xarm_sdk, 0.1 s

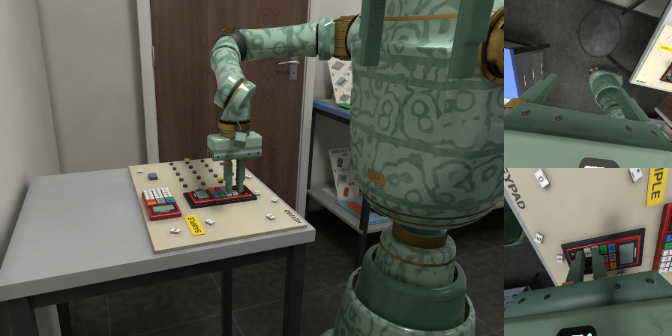R 437 -132 37, 0 -1 -100, 100 1 0, 16. L 431 345 350, 0 0 -100, 0 -100 0, 110. Base. Camera 720 652 372, -36 -87 -33, -93 38 2
right.set_servo_cartesian([437.1, -132.4, 37.3, 179.9, 0.3, 90.7])
right.set_gripper_position(125)
left.set_servo_cartesian([431.4, 344.5, 349.5, 180.0, 0.1, 0.1])
left.set_gripper_position(850)
base.move(0.0, 0.0, 0.0)

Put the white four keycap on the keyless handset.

right.set_servo_cartesian([436.5, -131.4, 40.9, 179.9, 0.3, 90.6])
right.set_gripper_position(202)
left.set_servo_cartesian([431.2, 344.4, 349.6, 180.0, 0.1, 0.1])
base.move(0.0, 0.1, 0.0)
